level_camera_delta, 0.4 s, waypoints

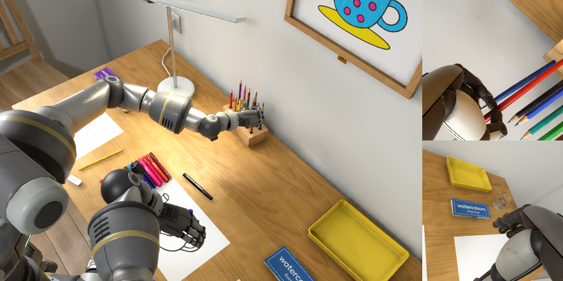R -68 796 391, 0 100 0, 99 0 -12, 81, tips 13 -10 103, 18 89 104, 3 90 105, -11 90 102, -24 88 86. L 150 929 889, 36 21 91, -92 -8 39, 0, tips 16 -29 91, 16 -45 92, 5 -38 53, -9 -36 47, -18 -35 43. Camera 1089, 0 77 63, 100 0 0

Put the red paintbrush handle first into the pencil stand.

R500500500 L500510500t500496498i501504498m500500500r500500500l500500500
